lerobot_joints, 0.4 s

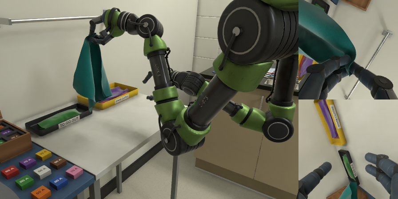R joints -14 -10 126 -47 -30 -128, 592 -160 172, 82 2 -57, -56 22 -80, 59, tips 0 -39 146, 12 38 147, -12 38 147. L joints -24 26 127 -44 -57 -143, 668 85 425, 89 -1 -45, 43 33 84, 0, tips 0 6 146, 12 -4 146, -12 -1 147. Torso joints 610. Base. Camera -16 733 549, 52 -77 -37, -82 -57 2
{"right_j1.pos": -14.1, "right_j2.pos": -9.9, "right_j3.pos": 126.3, "right_j4.pos": -46.7, "right_j5.pos": -30.0, "right_j6.pos": -128.2, "right_grip.pos": 47, "right_thumb_x.pos": 0.0, "right_thumb_y.pos": -38.6, "right_thumb_z.pos": 145.6, "right_index_x.pos": 11.5, "right_index_y.pos": 37.5, "right_index_z.pos": 146.6, "right_middle_x.pos": -11.5, "right_middle_y.pos": 37.9, "right_middle_z.pos": 146.6, "left_j1.pos": -24.0, "left_j2.pos": 25.8, "left_j3.pos": 126.5, "left_j4.pos": -43.7, "left_j5.pos": -57.2, "left_j6.pos": -143.0, "left_grip.pos": 0, "left_thumb_x.pos": 0.0, "left_thumb_y.pos": 5.8, "left_thumb_z.pos": 145.7, "left_index_x.pos": 11.5, "left_index_y.pos": -4.5, "left_index_z.pos": 146.4, "left_middle_x.pos": -11.5, "left_middle_y.pos": -1.1, "left_middle_z.pos": 146.8, "t1.pos": 609.8, "forward.pos": 0.0, "left.pos": 0.0, "turn_left.pos": 0.0}

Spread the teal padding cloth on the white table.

{"right_j1.pos": -13.6, "right_j2.pos": -9.8, "right_j3.pos": 126.7, "right_j4.pos": -44.5, "right_j5.pos": -30.9, "right_j6.pos": -126.1, "right_grip.pos": 47, "right_thumb_x.pos": 0.0, "right_thumb_y.pos": -38.3, "right_thumb_z.pos": 145.6, "right_index_x.pos": 11.5, "right_index_y.pos": 37.9, "right_index_z.pos": 146.6, "right_middle_x.pos": -11.5, "right_middle_y.pos": 38.3, "right_middle_z.pos": 146.7, "left_j1.pos": -25.7, "left_j2.pos": 26.5, "left_j3.pos": 123.9, "left_j4.pos": -54.5, "left_j5.pos": -60.5, "left_j6.pos": -125.9, "left_grip.pos": 0, "left_thumb_x.pos": 0.0, "left_thumb_y.pos": -25.0, "left_thumb_z.pos": 124.8, "left_index_x.pos": 11.5, "left_index_y.pos": 19.3, "left_index_z.pos": 132.6, "left_middle_x.pos": -11.5, "left_middle_y.pos": 23.6, "left_middle_z.pos": 132.0, "t1.pos": 609.8, "forward.pos": 0.0, "left.pos": 0.0, "turn_left.pos": 0.0}
